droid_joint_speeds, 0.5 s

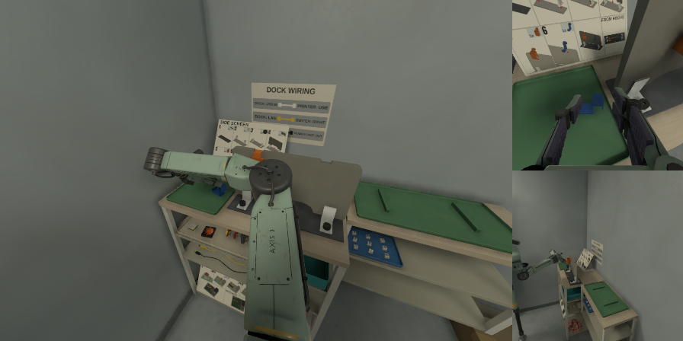R joints 4 108 -95 84 -119 105 108, 829 254 969, 64 -43 -64, -56 -83 0, 50. Torso joints 612. Base. Head 7 30. Camera 246 10 1366, 86 10 -51, 11 -99 0

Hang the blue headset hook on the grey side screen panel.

[0.04, -0.13, -0.11, -0.01, -0.11, -0.13, 0.04, 0.58, 0.000, 0.000, 0.000, 0.000, 0.00, 0.00]
